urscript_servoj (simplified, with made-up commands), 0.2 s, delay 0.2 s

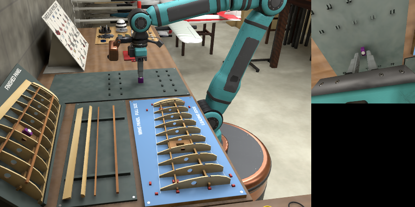R joints -1 -27 128 0 78 3, 381 4 41, 0 0 -100, 5 100 0, 22. Camera 536 1162 538, -16 -86 -49, -98 19 0
servoj([-0.0094, -0.4677, 2.2378, 0.0040, 1.3691, 0.0586])
rq_move(204)

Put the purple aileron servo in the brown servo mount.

servoj([-0.0114, -0.4649, 2.2563, 0.0026, 1.3482, 0.0523])
